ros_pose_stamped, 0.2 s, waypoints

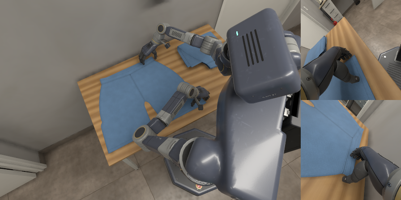R 560 -367 816, 2 4 -100, 61 79 5, 78, tips 15 0 124, 21 93 125, 4 94 125, -12 94 122, -27 95 107. L 150 -200 815, 1 1 -100, 61 79 2, 78, tips 15 0 124, 21 -93 125, 4 -93 125, -12 -94 122, -27 -95 107. Base. Camera 147 324 1794, 25 -38 -89, -90 -43 -7
right_pose: {position: {x: 0.5599, y: -0.3666, z: 0.8156}, orientation: {x: 0.321, y: 0.947, z: 0.022, w: 0.005}}
right_gripper: {position: 0.0783}
right_thumb: {thumb_x: 0.0151, thumb_y: 0.0000, thumb_z: 0.1243}
right_index: {index_x: 0.0210, index_y: 0.0929, index_z: 0.1252}
right_middle: {middle_x: 0.0040, middle_y: 0.0936, middle_z: 0.1253}
right_ring: {ring_x: -0.0124, ring_y: 0.0943, ring_z: 0.1216}
right_little: {little_x: -0.0273, little_y: 0.0947, little_z: 0.1071}
left_pose: {position: {x: 0.1496, y: -0.1996, z: 0.8151}, orientation: {x: 0.323, y: 0.946, z: 0.008, w: 0.004}}
left_gripper: {position: 0.0776}
left_thumb: {thumb_x: 0.0151, thumb_y: -0.0002, thumb_z: 0.1244}
left_index: {index_x: 0.0210, index_y: -0.0931, index_z: 0.1252}
left_middle: {middle_x: 0.0042, middle_y: -0.0926, middle_z: 0.1250}
left_ring: {ring_x: -0.0124, ring_y: -0.0943, ring_z: 0.1215}
left_little: {little_x: -0.0274, little_y: -0.0947, little_z: 0.1071}
base: {forward: 0.0000, left: 0.0000, turn_left: 0.000}

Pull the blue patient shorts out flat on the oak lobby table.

right_pose: {position: {x: 0.5620, y: -0.3629, z: 0.8136}, orientation: {x: 0.321, y: 0.947, z: 0.023, w: 0.008}}
right_gripper: {position: 0.0512}
right_thumb: {thumb_x: 0.0151, thumb_y: 0.0144, thumb_z: 0.1243}
right_index: {index_x: 0.0210, index_y: 0.0792, index_z: 0.1252}
right_middle: {middle_x: 0.0041, middle_y: 0.0792, middle_z: 0.1253}
right_ring: {ring_x: -0.0124, ring_y: 0.0816, ring_z: 0.1216}
right_little: {little_x: -0.0273, little_y: 0.0844, little_z: 0.1089}
left_pose: {position: {x: 0.1529, y: -0.1957, z: 0.8136}, orientation: {x: 0.323, y: 0.946, z: 0.009, w: 0.004}}
left_gripper: {position: 0.0517}
left_thumb: {thumb_x: 0.0151, thumb_y: -0.0148, thumb_z: 0.1245}
left_index: {index_x: 0.0210, index_y: -0.0797, index_z: 0.1253}
left_middle: {middle_x: 0.0042, middle_y: -0.0806, middle_z: 0.1250}
left_ring: {ring_x: -0.0124, ring_y: -0.0816, ring_z: 0.1216}
left_little: {little_x: -0.0273, little_y: -0.0844, little_z: 0.1089}
base: {forward: 0.0003, left: 0.0000, turn_left: 0.000}
